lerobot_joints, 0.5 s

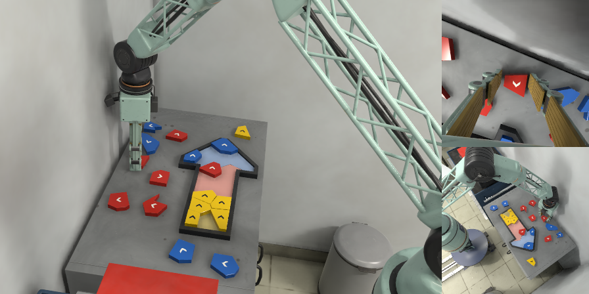R joints 28 47 90 2 42 -44, 806 -396 33, 4 1 -100, 26 -97 0, 61. Torso joints 149. Base. Camera 469 628 886, 6 -80 -60, -99 -14 8
{"j1.pos": 27.6, "j2.pos": 47.4, "j3.pos": 89.6, "j4.pos": 2.3, "j5.pos": 41.6, "j6.pos": -44.2, "grip.pos": 35, "t1.pos": 149.2, "forward.pos": 0.0, "left.pos": 0.0, "turn_left.pos": 0.0}

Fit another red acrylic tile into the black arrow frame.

{"j1.pos": 27.6, "j2.pos": 47.4, "j3.pos": 89.6, "j4.pos": 2.3, "j5.pos": 41.6, "j6.pos": -44.2, "grip.pos": 22, "t1.pos": 149.2, "forward.pos": 0.1, "left.pos": 0.0, "turn_left.pos": 0.0}
